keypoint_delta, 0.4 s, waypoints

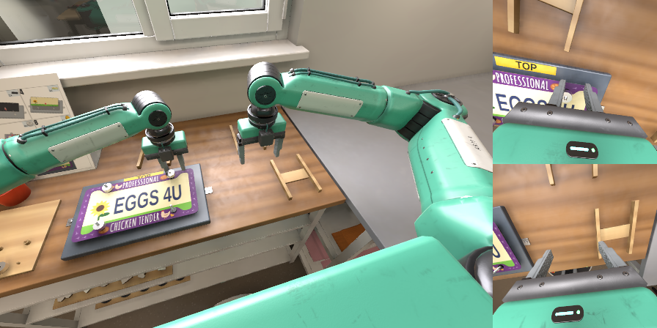R 38 406 394, 0 100 1, 96 -1 27, 92. L -223 473 406, -1 100 1, 96 1 28, 38. Base. Head -16 48. Camera 523, 0 75 67, 100 0 0

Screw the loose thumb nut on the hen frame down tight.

R502500500 L529500485497499499506500501 B500500499 E500500
